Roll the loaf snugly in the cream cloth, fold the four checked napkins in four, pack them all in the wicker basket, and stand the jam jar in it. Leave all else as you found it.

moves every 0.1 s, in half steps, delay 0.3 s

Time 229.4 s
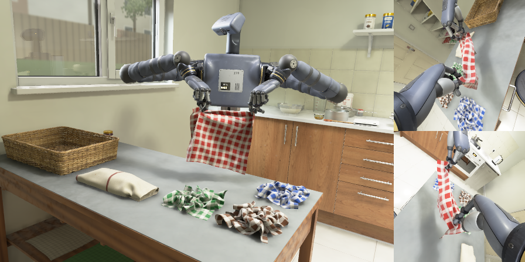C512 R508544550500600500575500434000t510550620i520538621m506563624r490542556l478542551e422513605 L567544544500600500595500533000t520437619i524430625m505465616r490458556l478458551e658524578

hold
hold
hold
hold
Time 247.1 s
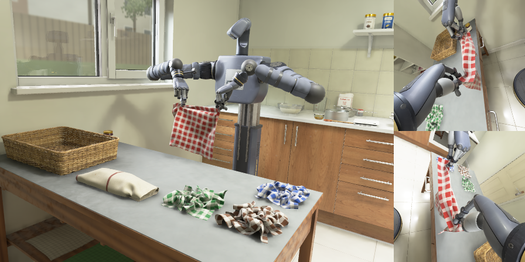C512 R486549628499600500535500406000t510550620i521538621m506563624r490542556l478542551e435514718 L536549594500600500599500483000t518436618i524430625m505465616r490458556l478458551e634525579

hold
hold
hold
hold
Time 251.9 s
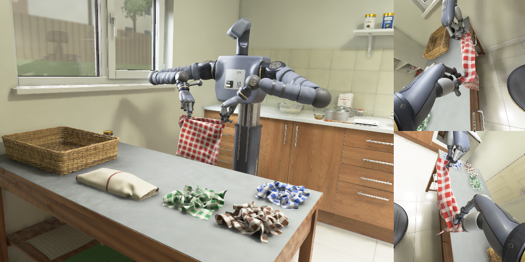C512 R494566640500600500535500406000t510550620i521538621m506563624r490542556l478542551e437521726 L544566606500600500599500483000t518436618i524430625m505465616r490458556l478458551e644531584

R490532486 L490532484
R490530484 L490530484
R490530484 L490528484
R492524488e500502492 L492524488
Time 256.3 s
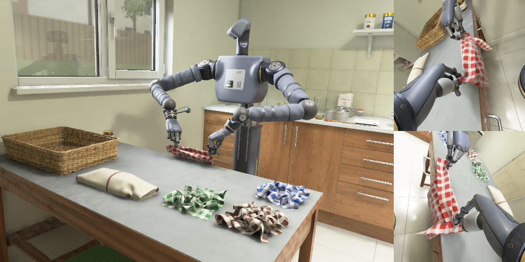C512 R479602619500600500535500406000t510550620i521538621m506563624r490542556l478542551e441535713 L529602585500600500599500483000t518436618i524430625m505465616r490458556l478458551e631545586

R481500472 L481502472
R481500472 L481500472
R481500472 L481500472
R481500472 L481500472
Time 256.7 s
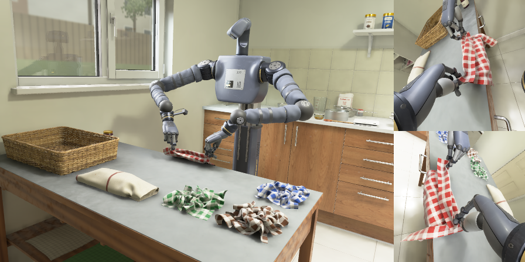C512 R475604613500600500535500406000t510550620i521538621m506563624r490542556l478542551e442536709 L525604578500600500599500483000t518436618i524430625m505465616r490458556l478458551e626546585

R479498472 L481500474
R479498472e503496474 L481498472
R481500472e503494476 L481498472
R481500472 L481500472
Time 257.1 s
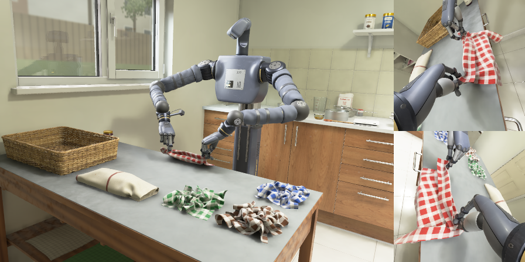C512 R471604607500600500535500406000t510550620i521538621m506563624r490542556l478542551e442536704 L521604573500600500599500483000t518436618i524430625m505465616r490458556l478458551e621546584

R481498472 L481500472
R481498472 L481500472
R481500472 L481500472
R481500472 L481500472
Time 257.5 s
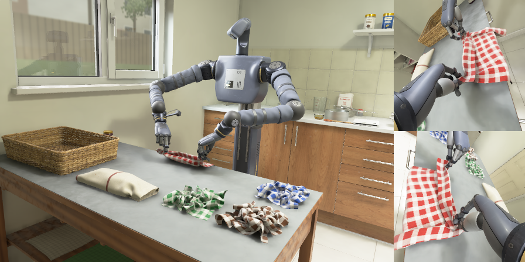C512 R467604600500600500535500406000t510550620i521538621m506563624r490542556l478542551e443535699 L516604567500600500599500483000t518436618i524430625m505465616r490458556l478458551e615546584

R481500472 L481498472
R479500472 L481498472
R479500472 L481500472
R481498472 L481500474
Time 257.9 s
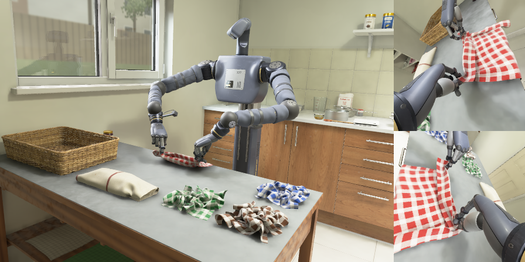C512 R463603594500600500535500406000t510550620i521538621m506564624r490542556l478542551e445536693 L512604561500600500599500483000t518436618i524430625m505465616r490458556l478458551e609546583

R481500474 L481500472
R481500472 L481500472
R481500472 L481500472
R481498472 L481498472
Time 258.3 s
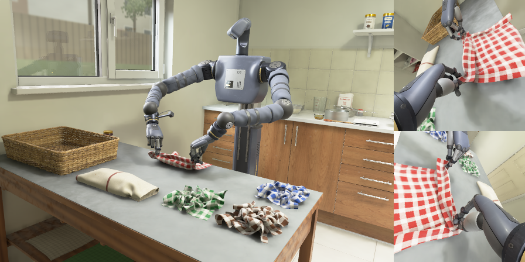C512 R459603588500600500535500406000t510550620i521538621m506564624r490542556l478542551e448537688 L508603555500600500599500483000t518436618i524430625m505465616r490458556l478458551e602545583

R481498472 L481498472
R481498472 L479500472
R481500474500498502500 L481500472
R484500478 L486500478
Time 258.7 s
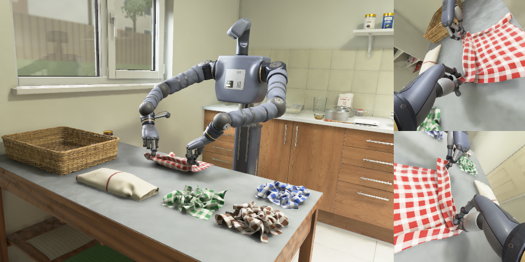C512 R455603582500600500535500406000t510550620i521538621m506564624r490542556l478542551e452537682 L504604549500600500599500483000t518436618i524430625m505465616r490458556l478458551e594544584

R490500484 L490498484
R496500492
L498500498
hold
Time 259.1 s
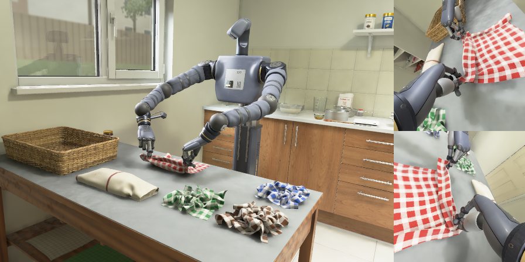C512 R451603577500600500536500407000t510550620i521538621m506564624r490542556l478542551e456537674 L500604543500600500599500483000t518436618i524430625m505465616r490458556l478458551e584541585

hold
hold
hold
R500498500t509521487i498494496m500485493 L502498500t501483488i497519494m500499500
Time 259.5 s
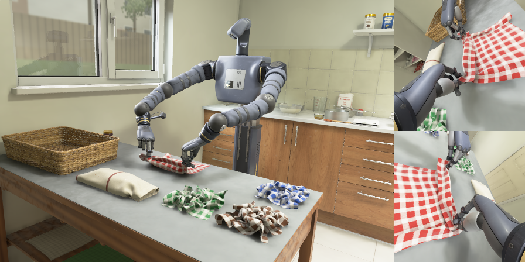C512 R451603577499600500536500407000t510550620i520538621m506564624r490542556l478542551e457537673 L500604543500600500599500483000t518436618i524430625m505465616r490458556l478458551e582540586

R498496500t507505497i502507502m500494497r500500503l501499502 L500496500t499503499i498511497m501486505r500501502l501501502
R498494500500502498500t505479504i504526505m500507500r500499504l500499503 L500494498t497531507i499499500m502471509r500502506l500501503
R498492500t504468505i506538505m500513501r500498508l500499505 L500492498t498541507i500493501m501461509r500502509l501502507
R498492500t506462505i503534504m500513501r500499504l500499504 L500490498t498541506i500491501l500501504
R498492498t505472502i499525500m500508501 L498490498t498526500m500484501r500500504
